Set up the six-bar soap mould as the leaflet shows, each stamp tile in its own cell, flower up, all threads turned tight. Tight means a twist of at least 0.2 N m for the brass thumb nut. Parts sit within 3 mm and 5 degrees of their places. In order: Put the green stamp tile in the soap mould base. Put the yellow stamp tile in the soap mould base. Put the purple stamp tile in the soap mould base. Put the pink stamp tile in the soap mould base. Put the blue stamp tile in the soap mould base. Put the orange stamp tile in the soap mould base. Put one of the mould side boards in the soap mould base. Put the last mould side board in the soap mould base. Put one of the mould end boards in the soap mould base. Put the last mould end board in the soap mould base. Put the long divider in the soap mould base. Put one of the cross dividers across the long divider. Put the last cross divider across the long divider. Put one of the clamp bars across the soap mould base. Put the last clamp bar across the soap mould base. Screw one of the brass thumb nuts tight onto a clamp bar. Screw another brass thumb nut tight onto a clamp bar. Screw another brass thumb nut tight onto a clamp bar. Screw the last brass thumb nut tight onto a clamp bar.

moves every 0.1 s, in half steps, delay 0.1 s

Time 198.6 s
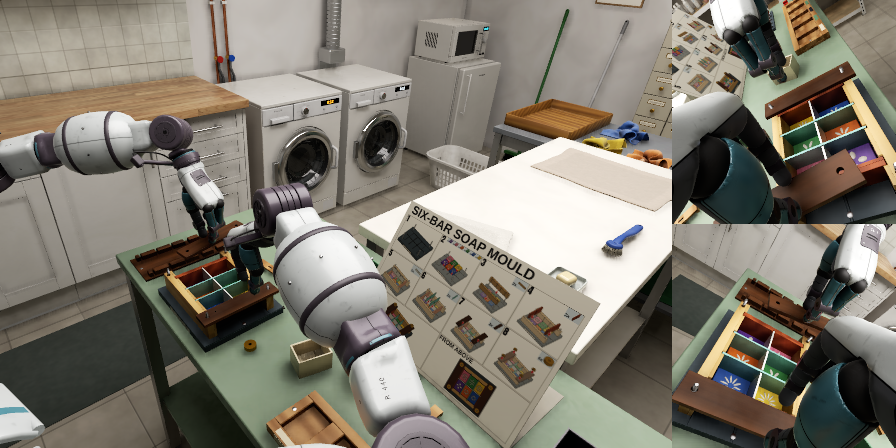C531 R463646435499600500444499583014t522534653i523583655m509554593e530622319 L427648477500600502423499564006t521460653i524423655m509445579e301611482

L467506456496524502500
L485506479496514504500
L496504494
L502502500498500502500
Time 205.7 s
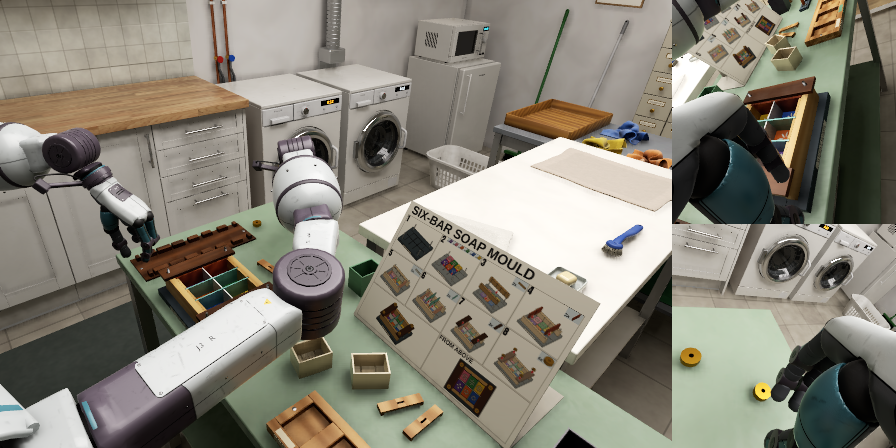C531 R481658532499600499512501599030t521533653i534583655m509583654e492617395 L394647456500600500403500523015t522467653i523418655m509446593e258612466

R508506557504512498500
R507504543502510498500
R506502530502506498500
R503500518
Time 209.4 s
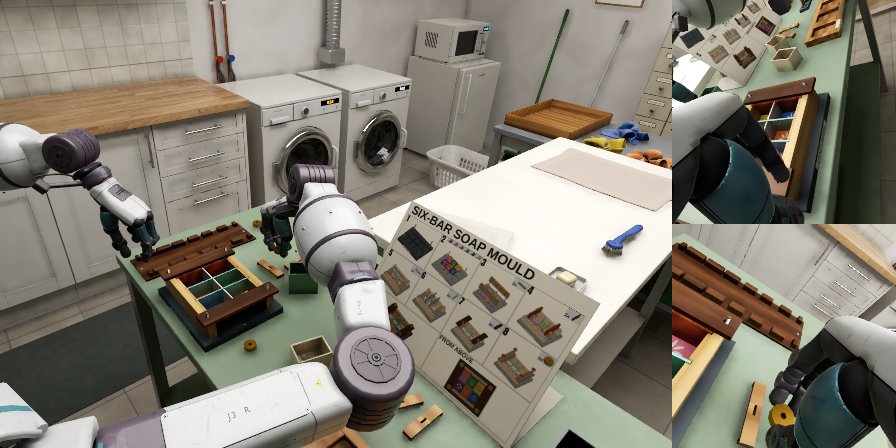C531 R473657480501600502438499578018t522538653i534577654m509577654e520628356 L394647456500600500403500523015t522467653i523418655m509446593e258612466

R493482385496454502500e522502441
R493482397496458502500e517502449
R493488421496468502500
R495492448496478502500
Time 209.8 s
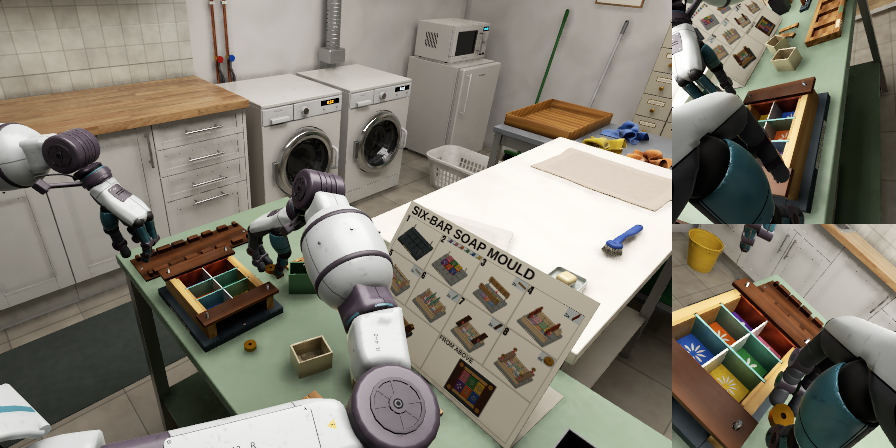C531 R472653455500600502415499553018t522538653i534577654m509576654e525629342 L394647456500600500403500523015t522467653i523418655m509446593e258612466

R498498474
R500500494496496502500
hold
R500500502
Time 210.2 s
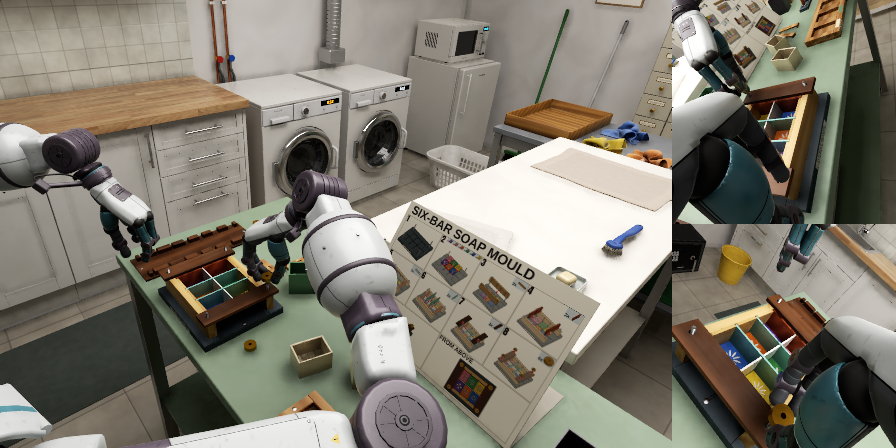C531 R471651448500600501410499544018t522538653i534577654m509577654e526630339 L394647456500600500403500523015t522467653i523418655m509446593e258612466

R498502500498500500500
R500512498
R500522498
R500522500
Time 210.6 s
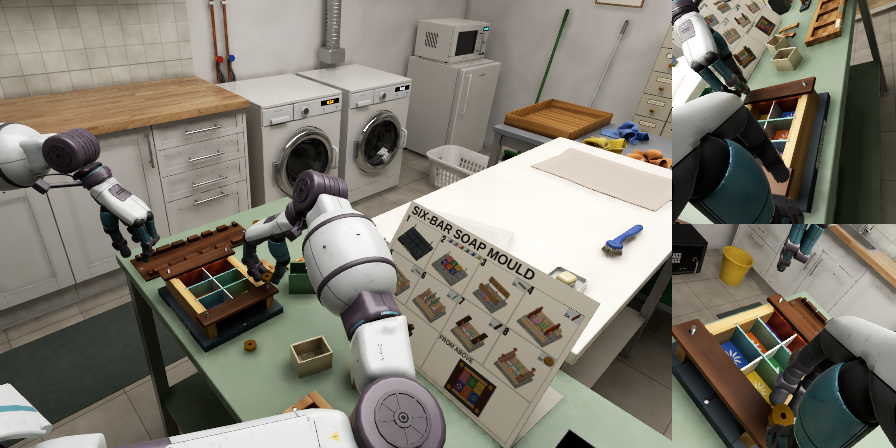C531 R471653448500600500410500544018t522538653i534577654m509577654e526630339 L394647456500600500403500523015t522467653i523418655m509446593e258612466

R500516502
R500508500
hold
R500502500
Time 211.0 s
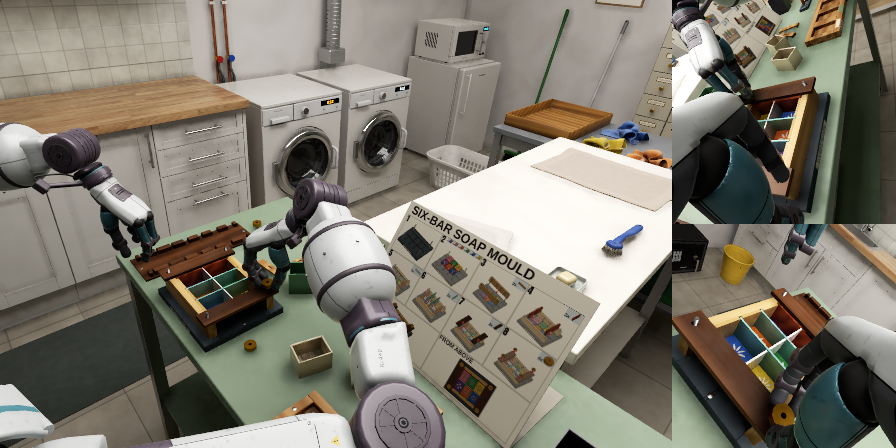C531 R471656448500600500410500544018t521538653i534576654m509576654e526632338 L394647456500600500403500523015t522467653i523418655m509446593e258612466

hold
Rt501508498i499496499m499497499
R498500500t500503500i500499500m500499500
R494500502t500499500i500501500m500501500
R492502503
R490502505i500501500m500502500
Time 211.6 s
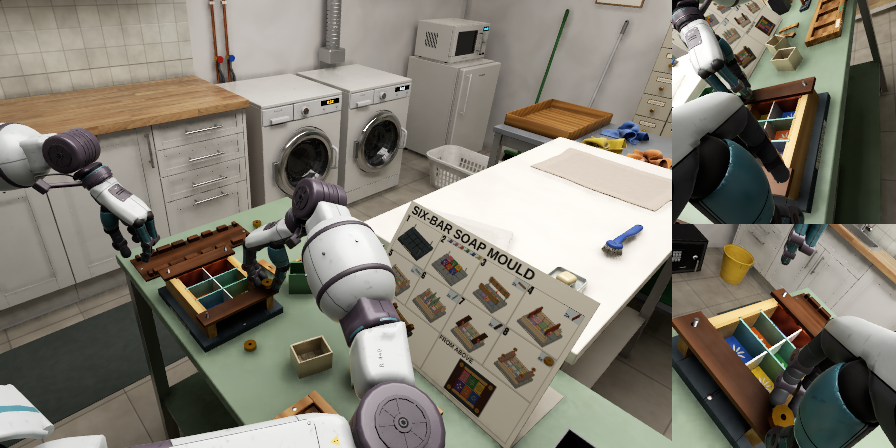C531 R471656448500600500410500544021t521535653i534577654m509577654e526632339 L394647456500600500403500523015t522467653i523418655m509446593e258612466

R484502505t500501499i500502500
R478500503t500500499i500504500m500503500e500494502
R474502494t501503499m500503500
R471502486t502507499
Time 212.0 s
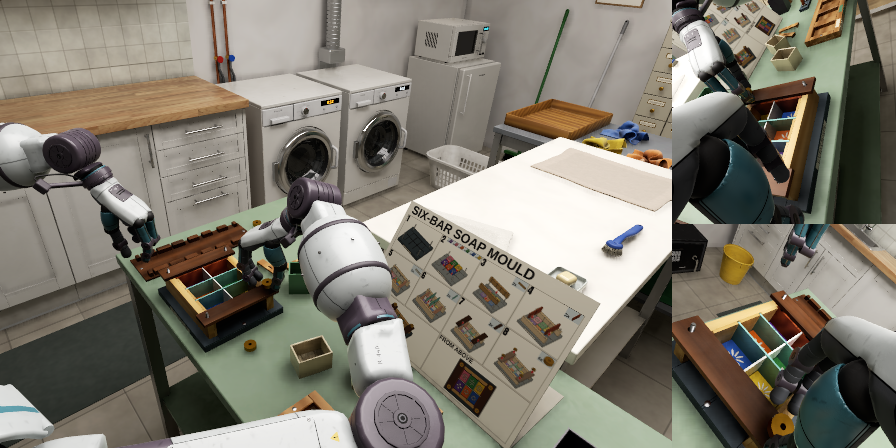C531 R468656449500600500410500544033t519526654i534580654m509579654e526632340 L394647456500600500403500523015t522467653i523418655m509446593e258612466

R466502494t503511498
R465500510t502513498
R476500527t499514498
R494500536
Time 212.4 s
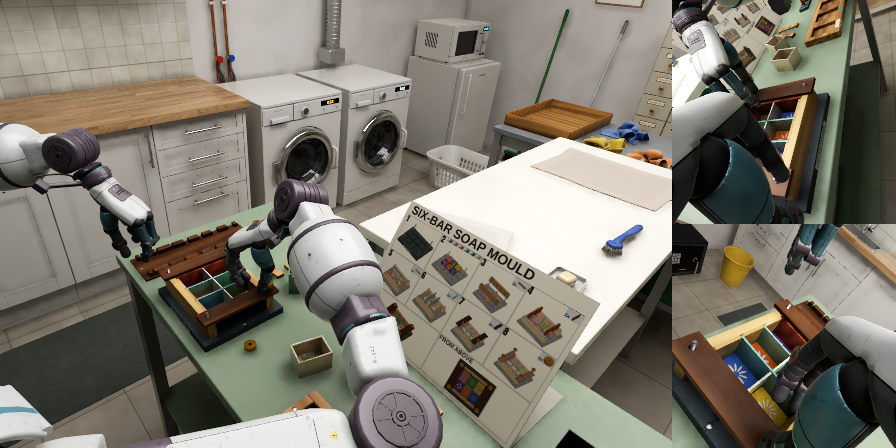C531 R461656449500600500410500544027t527534653i534581654m509581654e525632342 L394647456500600500403500523015t522467653i523418655m509446593e258612466

R514500537t494506499
R528502534t493500500e495494516
R533502516t495495501
R530500498t496493501
